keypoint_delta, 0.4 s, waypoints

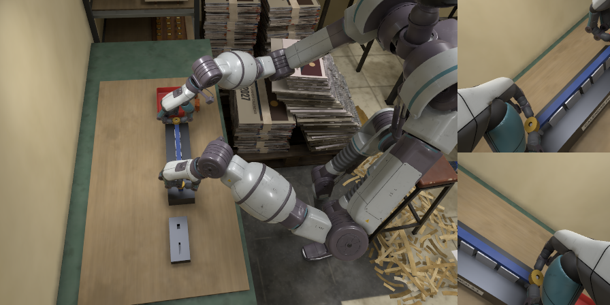R -136 1042 924, -1 100 1, -99 -1 -15, 15, tips 24 33 133, 26 81 134, 9 54 83. L -98 1042 636, 0 100 1, 99 0 -15, 14, tips 24 -33 133, 27 -82 135, 9 -54 83. Camera 1126, 5 80 60, 100 -6 0

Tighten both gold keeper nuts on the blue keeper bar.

R498499502482500514517500474t500502500i500499501m500500510 L501499502489500520511500473t500498501i499501500m500500510
